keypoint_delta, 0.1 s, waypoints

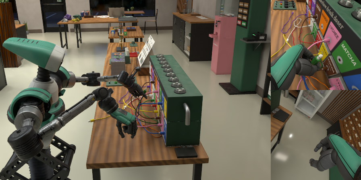R -43 612 1054, 1 100 0, 99 -1 -13, 14, tips 15 27 124, 15 67 125, 7 43 74, -10 40 66, -21 39 59. L 54 669 1628, 66 73 -14, 4 -22 -98, 0, tips 14 -42 124, 17 -52 124, 6 -44 73, -10 -40 65, -21 -39 59. Base. Camera 875, -1 36 93, 100 2 0

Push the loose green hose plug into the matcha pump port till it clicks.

R500500500495500501504500500t500500500i500500500m500500500r500500500l500500500 L530500501500500502500500502t504472485i506526485m500500496r500500496l501500497 B500500500
